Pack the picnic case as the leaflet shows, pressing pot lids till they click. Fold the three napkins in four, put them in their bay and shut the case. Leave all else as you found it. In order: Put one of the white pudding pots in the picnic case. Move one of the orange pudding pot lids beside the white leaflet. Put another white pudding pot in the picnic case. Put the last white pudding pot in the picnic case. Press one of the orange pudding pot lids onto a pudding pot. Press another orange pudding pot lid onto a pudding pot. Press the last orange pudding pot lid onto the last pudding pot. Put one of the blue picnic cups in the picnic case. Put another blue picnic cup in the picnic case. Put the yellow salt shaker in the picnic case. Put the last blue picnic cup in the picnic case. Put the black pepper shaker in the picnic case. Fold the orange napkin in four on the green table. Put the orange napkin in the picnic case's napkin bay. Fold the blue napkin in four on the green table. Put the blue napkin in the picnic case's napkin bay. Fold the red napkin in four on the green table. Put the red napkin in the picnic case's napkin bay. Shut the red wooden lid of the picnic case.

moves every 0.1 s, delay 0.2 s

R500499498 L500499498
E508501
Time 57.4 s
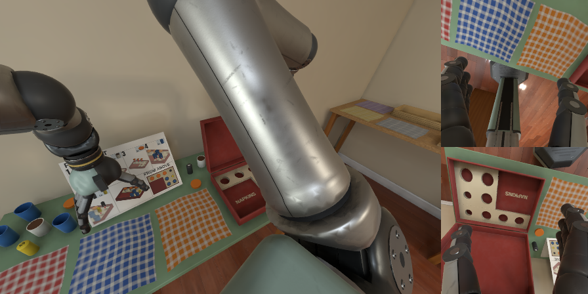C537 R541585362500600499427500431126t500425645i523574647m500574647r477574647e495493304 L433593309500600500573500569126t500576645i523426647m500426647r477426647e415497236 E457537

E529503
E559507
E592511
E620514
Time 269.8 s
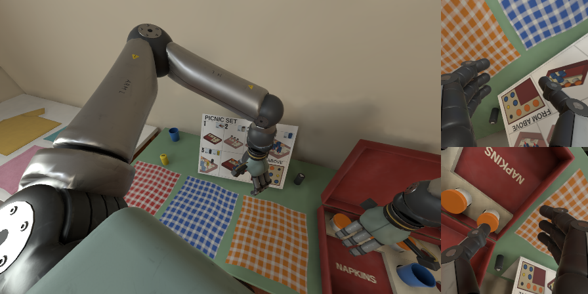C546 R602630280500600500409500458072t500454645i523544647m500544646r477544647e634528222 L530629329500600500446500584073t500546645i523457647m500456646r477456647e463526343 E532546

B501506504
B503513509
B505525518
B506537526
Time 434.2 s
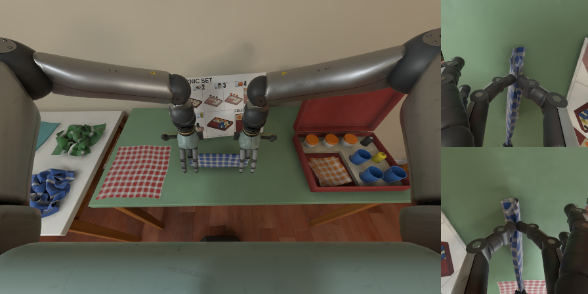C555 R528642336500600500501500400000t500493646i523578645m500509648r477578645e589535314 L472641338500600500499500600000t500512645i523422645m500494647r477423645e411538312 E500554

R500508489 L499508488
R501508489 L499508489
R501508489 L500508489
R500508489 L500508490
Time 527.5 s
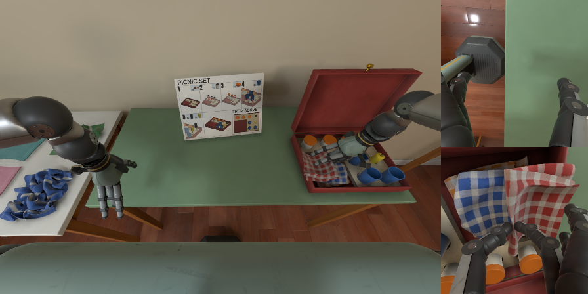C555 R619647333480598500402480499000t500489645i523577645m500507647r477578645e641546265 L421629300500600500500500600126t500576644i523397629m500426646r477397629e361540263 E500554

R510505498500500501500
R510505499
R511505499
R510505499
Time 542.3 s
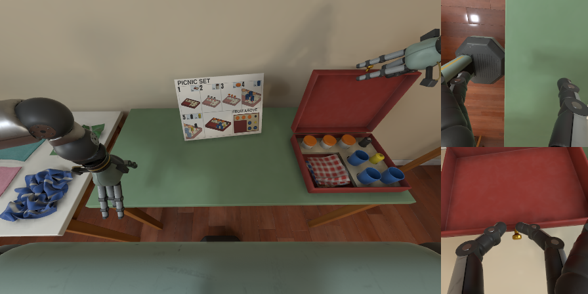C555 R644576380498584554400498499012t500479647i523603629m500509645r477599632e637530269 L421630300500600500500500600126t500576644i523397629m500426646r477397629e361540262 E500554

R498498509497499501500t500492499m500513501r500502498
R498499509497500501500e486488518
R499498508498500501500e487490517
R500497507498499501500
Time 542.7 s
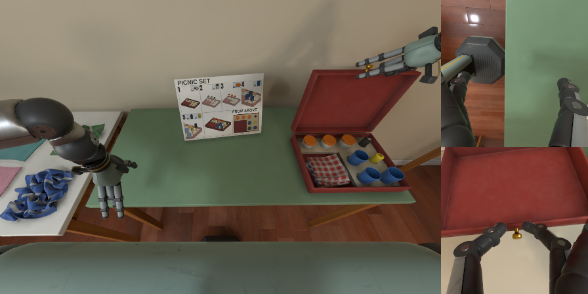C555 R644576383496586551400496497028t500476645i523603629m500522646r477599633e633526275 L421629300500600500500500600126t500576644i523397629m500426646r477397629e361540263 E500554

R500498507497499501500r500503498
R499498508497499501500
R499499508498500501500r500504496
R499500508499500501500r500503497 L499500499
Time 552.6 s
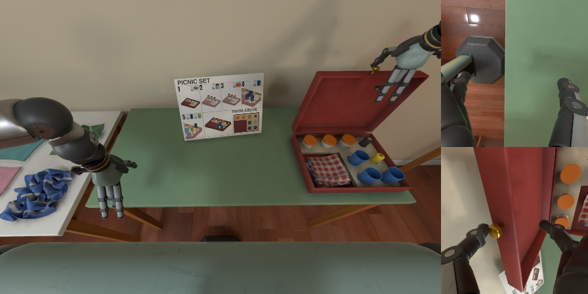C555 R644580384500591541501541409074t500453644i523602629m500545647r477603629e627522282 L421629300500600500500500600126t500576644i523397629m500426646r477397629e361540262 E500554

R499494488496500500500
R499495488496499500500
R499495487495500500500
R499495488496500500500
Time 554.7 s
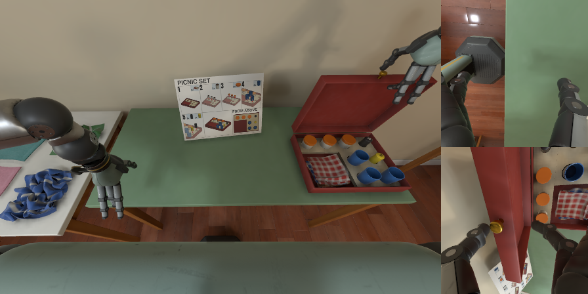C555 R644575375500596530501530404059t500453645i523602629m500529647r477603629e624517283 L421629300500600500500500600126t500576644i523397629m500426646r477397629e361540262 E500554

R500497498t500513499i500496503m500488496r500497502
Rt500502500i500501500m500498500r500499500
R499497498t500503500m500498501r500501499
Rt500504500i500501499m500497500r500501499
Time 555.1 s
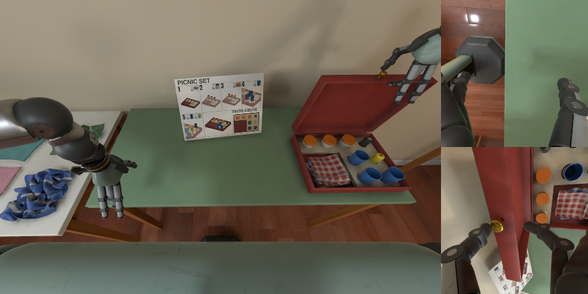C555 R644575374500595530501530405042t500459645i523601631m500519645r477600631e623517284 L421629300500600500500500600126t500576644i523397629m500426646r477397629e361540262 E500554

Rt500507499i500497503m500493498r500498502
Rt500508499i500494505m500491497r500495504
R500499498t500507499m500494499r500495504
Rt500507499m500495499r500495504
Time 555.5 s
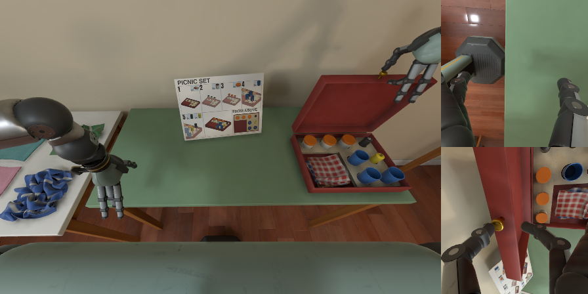C555 R644574374500595530501530405034t500462645i523600631m500515644r477600631e623517283 L421629300500600500500500600126t500576644i523397629m500426646r477397629e361540262 E500554

R500499498t500507499i500496503m500496499r500496503
Rt500508499i500496503m500496498r500496503
Rt500504500i500496503m500498500r500496503
Ri500498501r500498501
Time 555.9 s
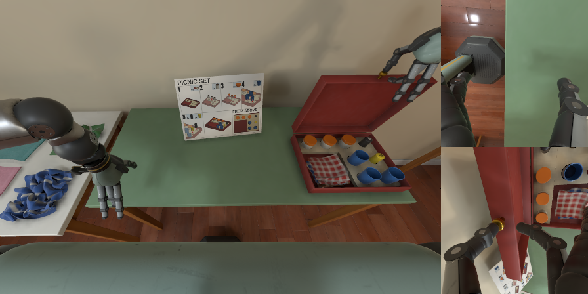C555 R644574374500595530501530405023t500468644i523595635m500509643r477595635e623517283 L421629300500600500500500600126t500576644i523397629m500426646r477397629e361540262 E500554

Rt500501500i500500499r500500501
Ri500501499r500501499
Ri500502499r500501499
R499500501t500502500i500503498m500504501r500503497
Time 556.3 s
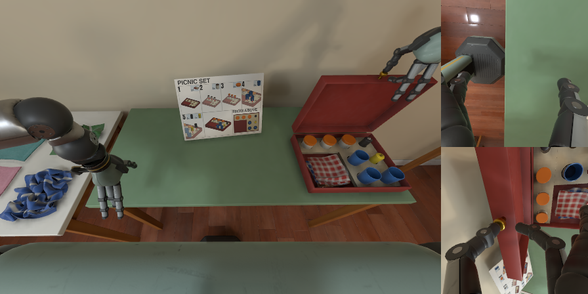C555 R644574374500595530501530405021t500469644i523593636m500509644r477595636e623517283 L421629300500600500500500600126t500576644i523397629m500426646r477397629e361540262 E500554

R499499503t500503500i500506496m500511502r500508493
R499498504t500504501i500508494m500515503r500508493
R499498504m500513502
R499498503501500500500t500503501
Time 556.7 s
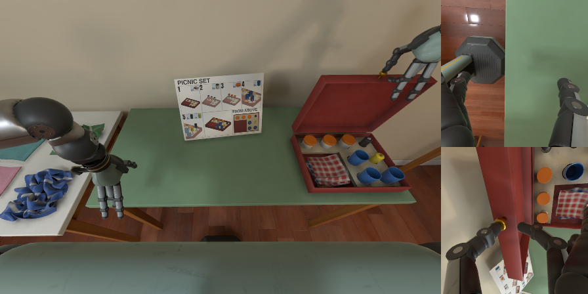C555 R644574376500595530501530405028t500471644i523600632m500517645r477594636e621516286 L421629300500600500500500600126t500576644i523397629m500426646r477397629e361540262 E500554

R500498503
R500497503
R499497503
R499498503t500499500
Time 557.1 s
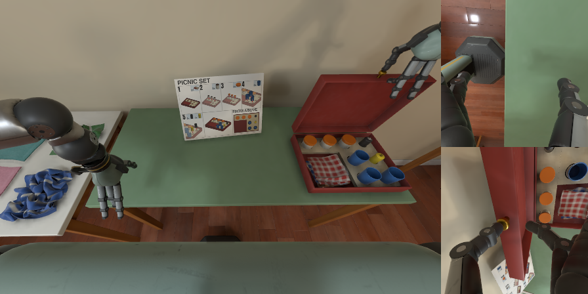C555 R644573378500595530501530405033t500474645i523602630m500525646r477595636e619516288 L421629300500600500500500600126t500576644i523397629m500426646r477397629e361540262 E500554

R499498503t500499500
R499499503501500500500
R499501502
R500503500
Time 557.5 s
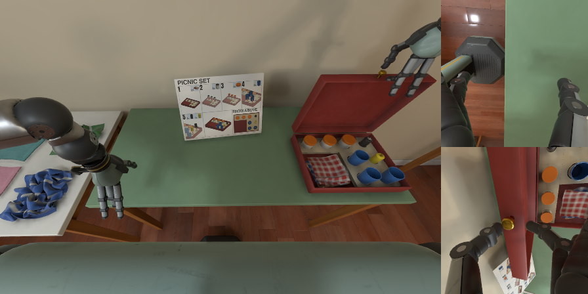C555 R644572380500595531501531405033t500473645i523602630m500525646r477595636e617516290 L421629300500600500500500600126t500576644i523397629m500426646r477397629e362540262 E500554

R500504499
R499505499
R499504499
R499502498
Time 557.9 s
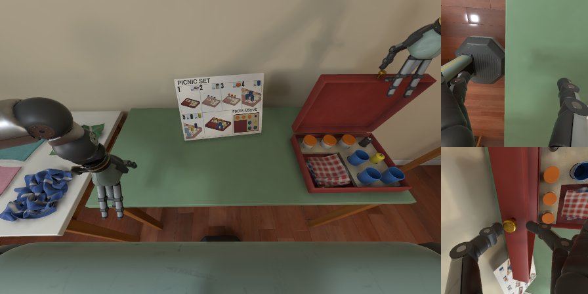C555 R644574381500595531501531405034t500473645i523602630m500525646r477595636e617517291 L421629300500600500500500600126t500576644i523397629m500426646r477397629e361540262 E500554

hold
hold
hold
hold
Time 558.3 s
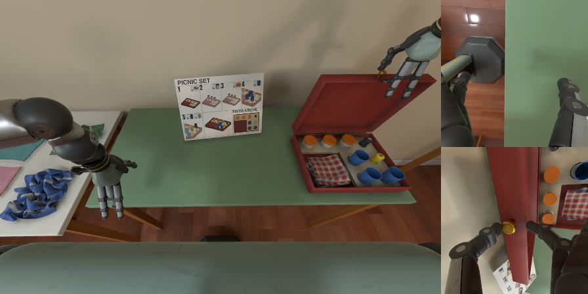C555 R644575381500595531501531405034t500472645i523602630m500525646r477595636e618518290 L421629300500600500500500600126t500576644i523397629m500426646r477397629e361540262 E500554

R500499494t500501499
R500499489
R500499487t500502499
R500499487499500500500t500502500
R499499487
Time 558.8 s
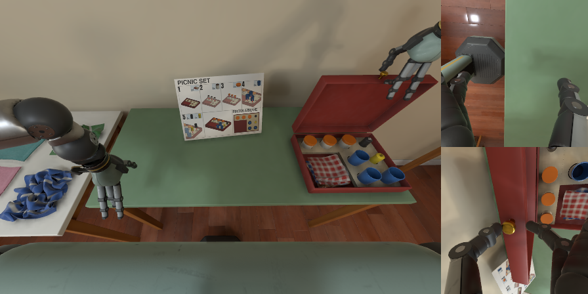C555 R644575377500595531501531405034t500473645i523602630m500525646r477595636e622518286 L421629300500600500500500600126t500576644i523397629m500426646r477397629e361540262 E500554

R499499488500500500500t500502500
R499499488
R499499487501500500500
R500499487
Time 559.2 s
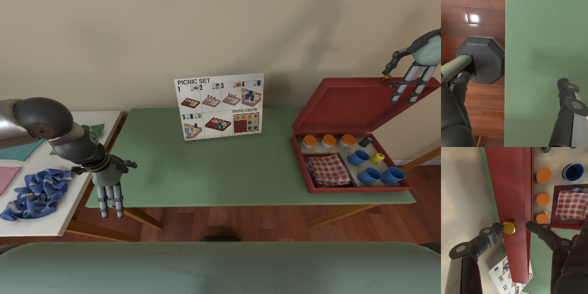C555 R644575373500595531501531405033t500473645i523602630m500525646r477595636e626518281 L421629300500600500500500600126t500576644i523397629m500426646r477397629e361540262 E500554

R500499487501500500500
R499500488502500500500t500501500
R500500488504500500500
R500501487504500500500
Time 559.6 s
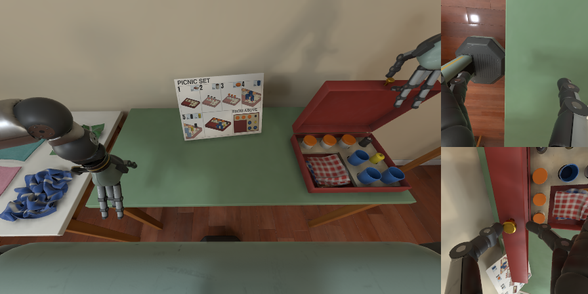C555 R644575368500594533501533406033t500474645i523602630m500525646r477595636e631520274 L421629300500600500500500600126t500576644i523397629m500426646r477397629e361540262 E500554

R500501487504500500500
R500501487504500500500
R499501488504500500500
R499501488504500501500e509508482
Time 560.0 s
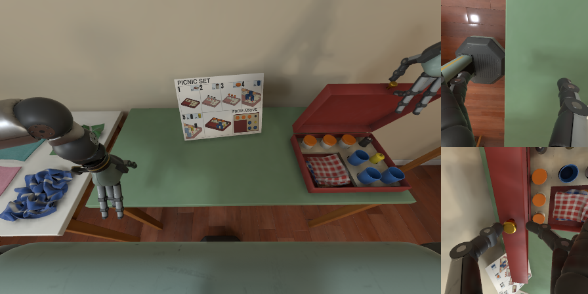C555 R645576363500592539501539408033t500474645i523602630m500525646r477595636e638525265 L421629300500600500500500600126t500576644i523397629m500426646r477397629e361540262 E500554

R500501488504500500500
R499501488504500500500
R499501489503500500500t500499500
R499501493
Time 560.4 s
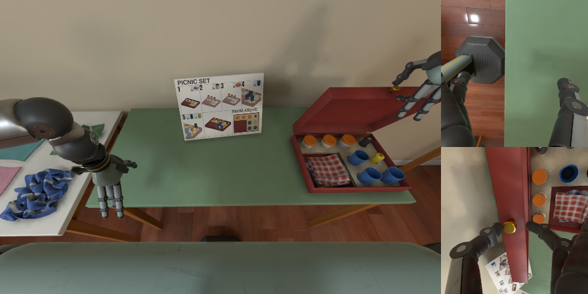C555 R645577359500590544501544410033t500474645i523602630m500525646r477595636e642530256 L421629300500600500500500600126t500576644i523397629m500426646r477397629e361540263 E500554

hold
hold
hold
hold
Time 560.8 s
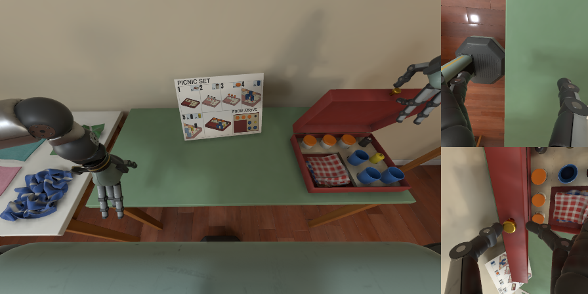C555 R644578357500589545501545411034t500473645i523602630m500525646r477595636e643532254 L421629300500600500500500600126t500576644i523397629m500426646r477397629e361540263 E500554

R500498498
R500497499
hold
R499499499
hold
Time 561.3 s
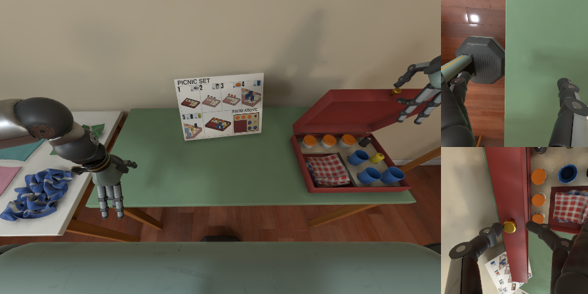C555 R645577357500589545501545411034t500473645i523602630m500525646r477595636e643531255 L421629300500600500500500600126t500576644i523397629m500426646r477397629e361540263 E500554

hold
R499501493503500500500
R499504487505500500500
R500506482506500500500
R501507481506500500500
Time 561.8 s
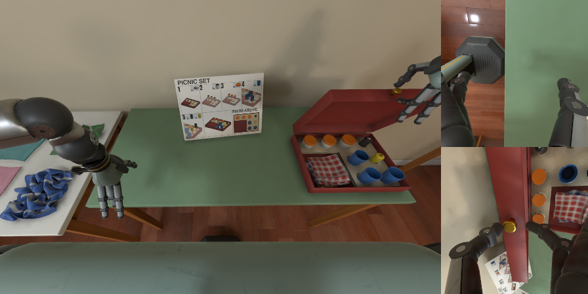C555 R645578356500588547501547412034t500473645i523602630m500525646r477595636e645536250 L421629300500600500500500600126t500576644i523397629m500426646r477397629e362540262 E500554

R500507482506500500500
R499506483506500500500
R499507483505500500500
R499507482505500500500
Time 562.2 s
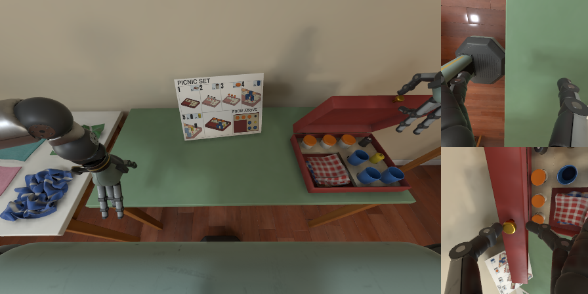C555 R645581349500583555501555417034t500473645i523602630m500525646r477595636e647548240 L421629300500600500500500600126t500576644i523397629m500426646r477397629e361540263 E500554

R500507482505500500500e499524477
R500507483505500500500e498520477
R500508483504500500500e497517477
R500508483504500500500e497513479
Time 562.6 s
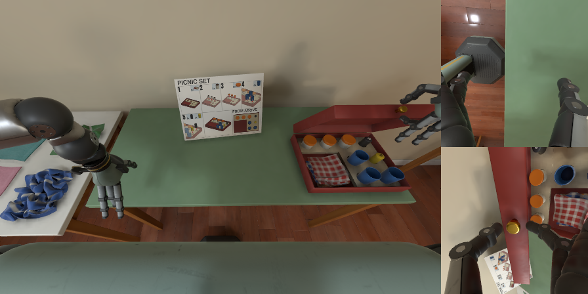C555 R645585342500579562501562421034t500473645i523602630m500525646r477595636e647560230 L421630300500600500500500600126t500576644i523397629m500426646r477397629e361540263 E500554

R499507484504500500500e496512477
R499509483503500500500e495511477
R500508484503500500500e494509476
R500510484503500500500e494506477
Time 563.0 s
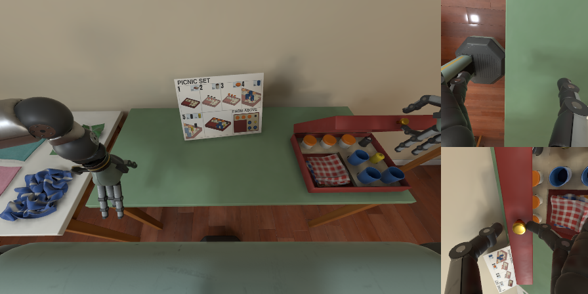C555 R645588335500575566501566425035t500473645i523602630m500525646r477595636e645565220 L421629300500600500500500600126t500576644i523397629m500426646r477397629e361539263 E500554

R499510485503500500500e494504477
R499509485e493504476
R500508486502500500500e493505480
R500507489502499500500m500499500
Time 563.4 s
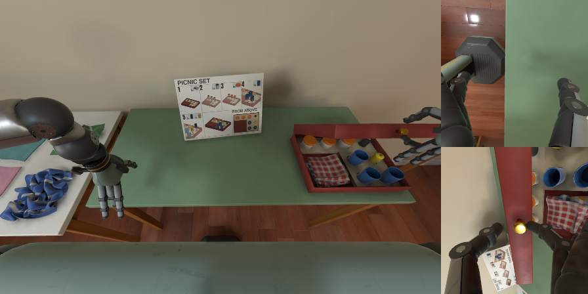C555 R645593329500572569500569428035t500473645i523602630m500526647r477595636e642568210 L421629300500600500500500600126t500576644i523397629m500426646r477397629e361539263 E500554

hold
R499500498m500498500
hold
hold
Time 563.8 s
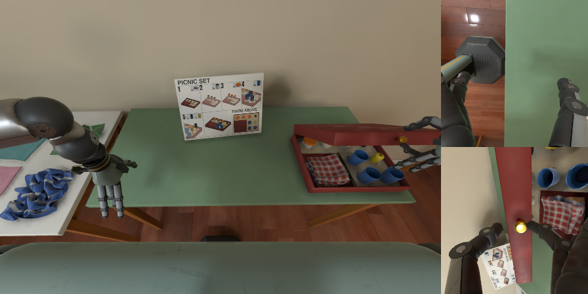C555 R645596325499571571501571429035t500473645i523602630m500526647r477595636e641569206 L421629300500600500500500600126t500576644i523397629m500426646r477397629e361540263 E500554

R499504497501500500500t500498500m500500499
R499510494t500495500m500504500
R499514492501500500500t500491500m500509500
R499514492502500500500t500489500m500513500
R499514491m500513499
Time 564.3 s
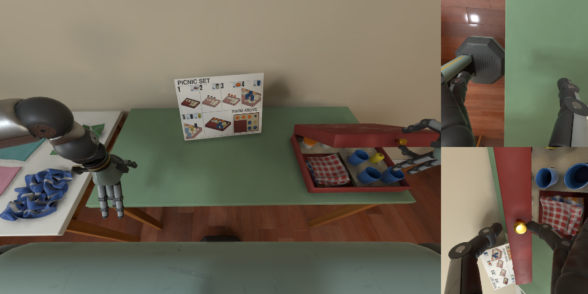C555 R645599324499570571501571430040t500471645i523602630m500528647r477595636e639571202 L421629300500600500500500600126t500576644i523397629m500426646r477397629e361540263 E500554

R500514490m500509499e492510489
R500514491501500500500
R499514491
R499514491501500500500m500498500
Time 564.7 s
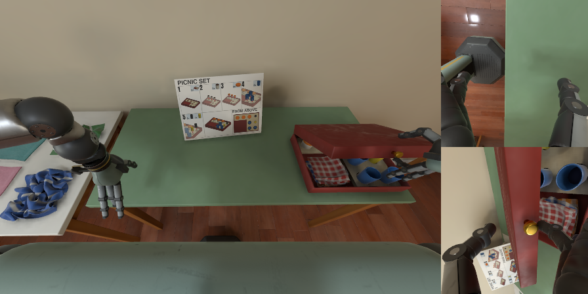C555 R645606321499569572501572431064t500462645i523602630m500544646r477595636e635575197 L421629300500600500500500600126t500576644i523397629m500426646r477397629e361540263 E500554

R499514491m500496500
R499514491501500500500m500494501e491509490
R500514491m500493501e491510491
R500514492501500500500m500492501e491509491
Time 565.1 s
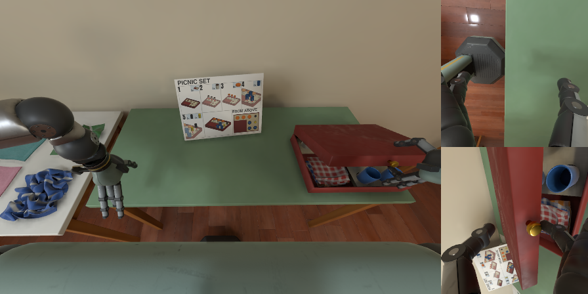C555 R645612317499568573501573432066t500461645i523602630m500545646r477595636e632578192 L421629300500600500500500600126t500576644i523397629m500426646r477397629e361540263 E500554

R500514492m500493500
R499515493m500493500
R499515493
R499515493
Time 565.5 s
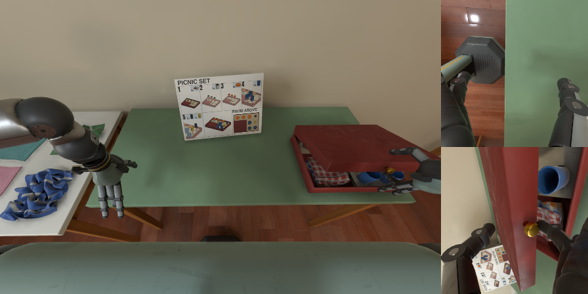C555 R645619314499567574501574433061t500461645i523602630m500539647r477595636e628581189 L421629300500600500500500600126t500576644i523397629m500426646r477397629e361540263 E500554

R500515494e493508495
R500515494e493508495
R499515494e496499493
R499515495m500497499e500490493
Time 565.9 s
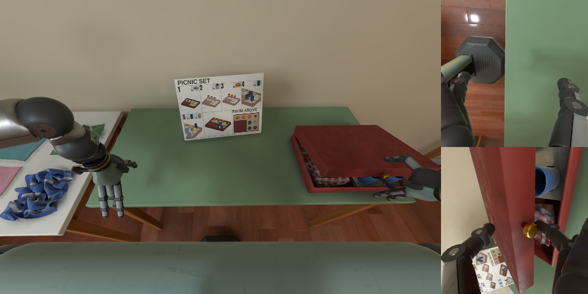C555 R645626312499567574501574433058t500461645i523602630m500537647r477595636e625584186 L421629300500600500500500600126t500576644i523397629m500426646r477397629e362540263 E500554

R500516496e502486494
R500515496e502488495
R499514496m500498499e501494497
R499513497e501495498
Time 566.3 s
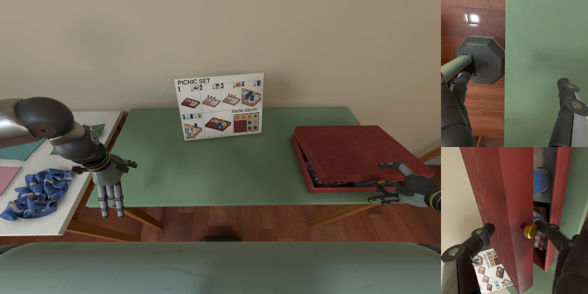C555 R645634310499567574500574433058t500461645i523602630m500537646r477595636e626579184 L421629300500600500500500600126t500576644i523397629m500426646r477397629e362540263 E500554

R500511497m500499500e501495499
Re500498499
R499501498
hold
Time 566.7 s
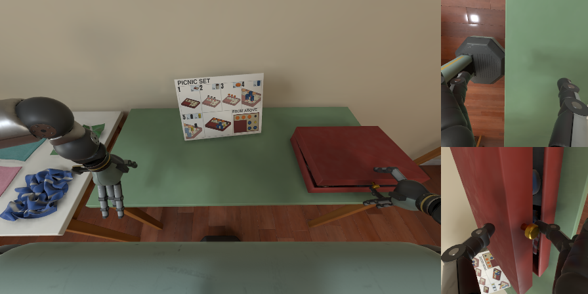C555 R645640309499567574500574433059t500461645i523602630m500537646r477595636e626578184 L421630300500600500500500600126t500576644i523397629m500426646r477397629e361540263 E500554

Rm500498500
hold
R500500499
R500502499
R499504499
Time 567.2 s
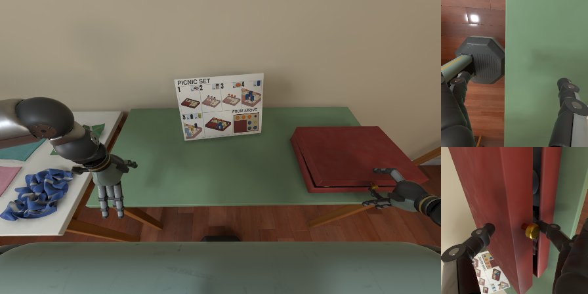C555 R645640309499567574500574433059t500461645i523602630m500538647r477595636e626578184 L421629300500600500500500600126t500576644i523397629m500426646r477397629e361540263 E500554

R499504499
R500503498e501497499
R500503498500500499500e503493500
R499504499e504492501
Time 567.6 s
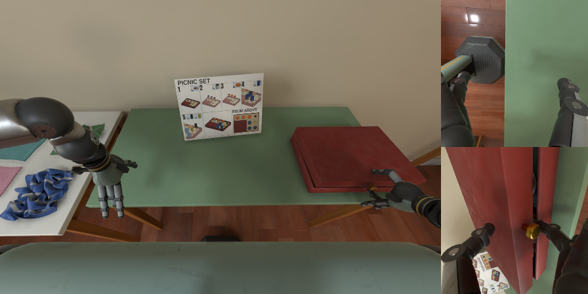C555 R645642309499567574500574433059t500461645i523602630m500538647r477595636e626578184 L421629300500600500500500600126t500576644i523397629m500426646r477397629e361540263 E500554

R499504499e504492501
R500503499
R500503499
R499504499
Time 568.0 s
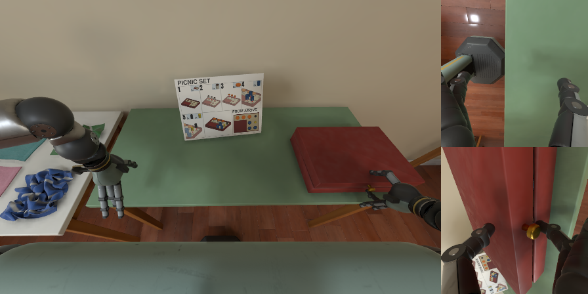C555 R645644309499567574501574433060t500461645i523602630m500538647r477595636e628575184 L421629300500600500500500600126t500576644i523397629m500426646r477397629e361540263 E500554

R499503498
hold
Rm500497499
hold
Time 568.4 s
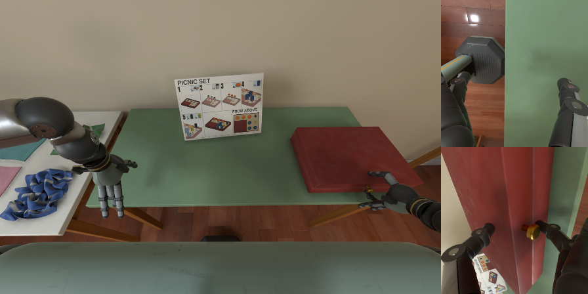C555 R645646309499567574501574433059t500461645i523602630m500537646r477595636e628576184 L421629300500600500500500600126t500576644i523397629m500426646r477397629e362540263 E500554

hold
R500500494t500496500m500502500
R500501489t500493500m500506500
R499500486t500490500m500511500
R499499486t500488500m500513500e496491491
R500499485t500487500m500513500e497488491
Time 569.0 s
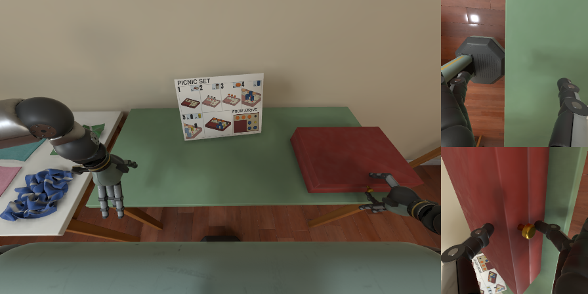C555 R645646306499567574501574433065t500457645i523602630m500540646r477595636e626575182 L421629300500600500500500600126t500576644i523397629m500426646r477397629e361540263 E500554

R500498486t500487500m500513500e497487491
R500497486t500487500m500512500e497487492
R500496487t500486500m500512500e498485493
R500492489499500500500t500488500m500512500e499486495
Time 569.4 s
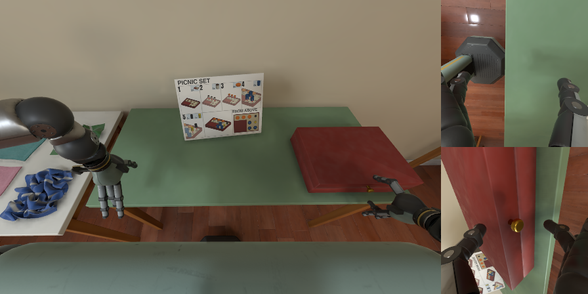C555 R645646300499567574501574433094t500444645i523602630m500556647r477595636e624569178 L421629300500600500500500600126t500576644i523397629m500426646r477397629e362540263 E500554

R500490491498500500500t500488500m500512500e501482496
R501488493498500500500t500493501m500509500e503481499
R501487495498500500500t500494500e503482500
R502486496497500500500t500496499e504482502
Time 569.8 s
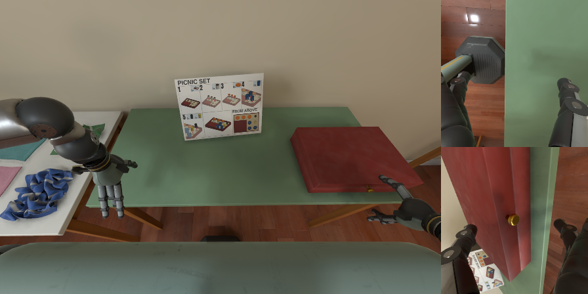C555 R645643296499569573501573431124t500429645i523602630m500571646r477595636e625562176 L421629301500600500500500600126t500576644i523397629m500426646r477397629e362540264 E500554

R502486496497500500500e503482501
R501486496497500500500
R501487496497500500500t500499500
R501487496497500500500
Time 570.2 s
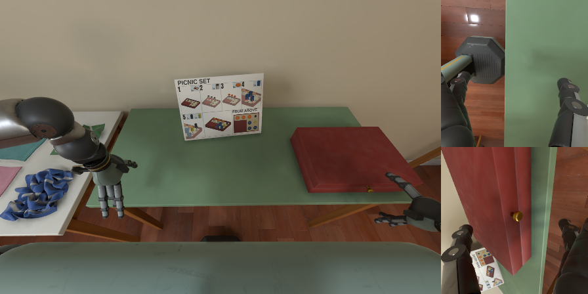C555 R646637294499572570501570428126t500425645i523602630m500574647r477595636e626554177 L421629300500600500500500600126t500576644i523397629m500426646r477397629e362540263 E500554

R501486497497500500500
R502486498497500500500
R502486498497500500500
R502486498497500500500
